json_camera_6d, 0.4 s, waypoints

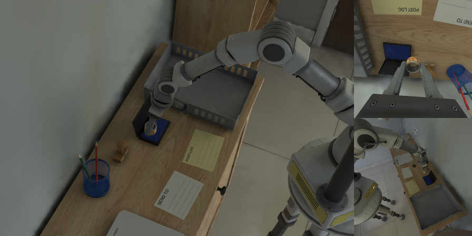R -83 27 1877, -25 55 80, -38 70 -60, 38. Camera 2391, 9 -62 -78
{"arm": {"position": [-0.083, 0.027, 1.877], "rotation": [0.892, 0.451, -0.030, -0.376, 0.703, -0.603], "gripper": 0.038}}

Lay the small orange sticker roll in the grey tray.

{"arm": {"position": [-0.013, -0.076, 1.960], "rotation": [0.893, 0.448, -0.035, -0.376, 0.703, -0.603], "gripper": 0.036}}
